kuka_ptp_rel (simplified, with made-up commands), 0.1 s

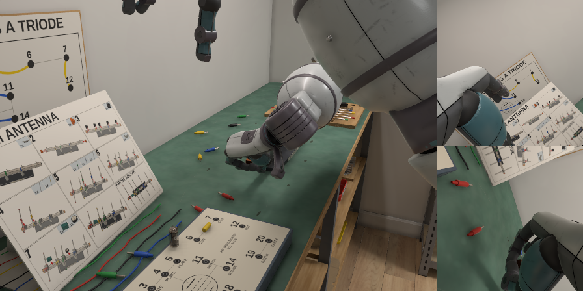R joints 86 -5 -97 84 21 -116 68, 637 185 70, 9 -64 -76, 100 5 8, 0, tips 27 50 132, 30 64 135, 9 56 79. L joints 34 58 28 114 69 -78 1, 626 549 451, 42 -7 -91, -89 15 -42, 119, tips 21 14 152, 30 -130 154, 6 -130 154. Torso joints 508. Base. Camera 286 1056 498, 42 -83 -37, -89 -45 0

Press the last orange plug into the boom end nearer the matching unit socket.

R: GRIP(0.6)
